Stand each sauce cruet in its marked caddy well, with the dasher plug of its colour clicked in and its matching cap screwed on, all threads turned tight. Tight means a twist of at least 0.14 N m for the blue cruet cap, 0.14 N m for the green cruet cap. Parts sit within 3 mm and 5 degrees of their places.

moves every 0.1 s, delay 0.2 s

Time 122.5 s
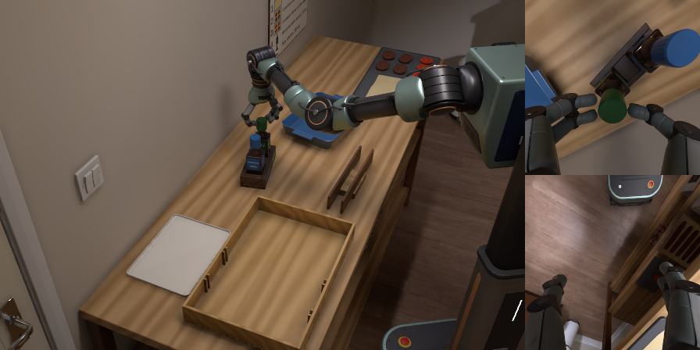C538 R696776680500600500401500487126t500425646i512574647m488574647e707744605 L499766651501600500432500427038t500528629i512473631m488473630e544716586

L502498499500443501500
L501499498500443501500
L501498499501444500500
L502498499501443500500
L502498499500442500500
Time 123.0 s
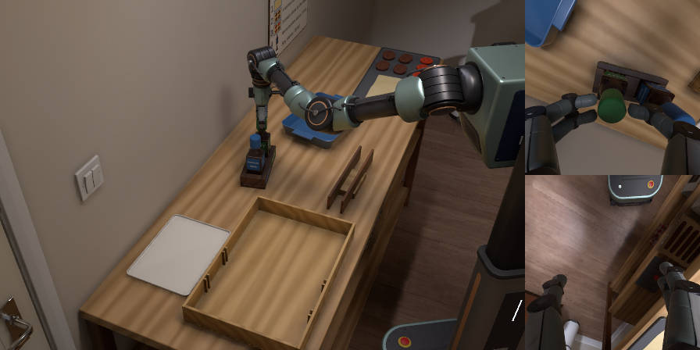C538 R696776680500600500401500487126t500425646i512574647m488574647e707744605 L499766651500600500519500402038t500528629i512473631m488473630e543716585

L502498499500447500500
L502498499500456501500
L501498498500467501500
L502498498500483500500
hold
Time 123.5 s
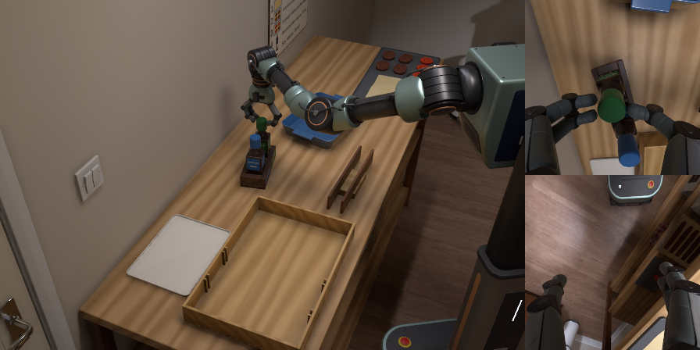C538 R696776680500600500401500487126t500425646i512574647m488574647e707744605 L499765651500600500590500457038t500528629i512473631m488473630e544716585

L501499499
L501499499500500500500
hold
L502498499500501500500t500494500i500505500m500505500
L501498500501502500500
